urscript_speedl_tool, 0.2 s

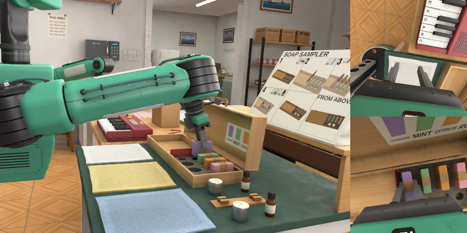R 116 296 1116, 28 95 11, 35 0 -94, 23. L -304 234 1330, 0 100 0, 94 0 35, 51. Base. Camera 379, 1 17 98, 100 -5 0

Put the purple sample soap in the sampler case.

speedl(in_tool([-0.008, 0.002, 0.019, 0.00, 0.00, 0.00]), a=5) # right
rq_move(214) # right
speedl(in_tool([0.000, 0.000, 0.000, 0.00, 0.00, 0.00]), a=5) # left
rq_move(137) # left
set_base([0.000, 0.000, 0.00])
